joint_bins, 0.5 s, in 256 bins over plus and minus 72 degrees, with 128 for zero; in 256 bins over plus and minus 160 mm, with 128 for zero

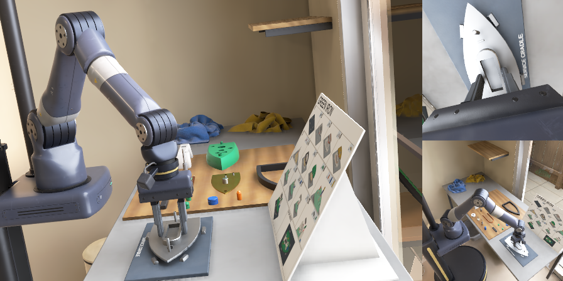R joints 48 53 70 1 57 41, 420 -402 837, 1 0 -100, -100 0 -1, 39. Torso joints 467. Base. Camera 591 -1496 1269, -6 97 -22, 99 3 -12

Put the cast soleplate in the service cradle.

128 130 128 128 126 128 64 128 128 128 128
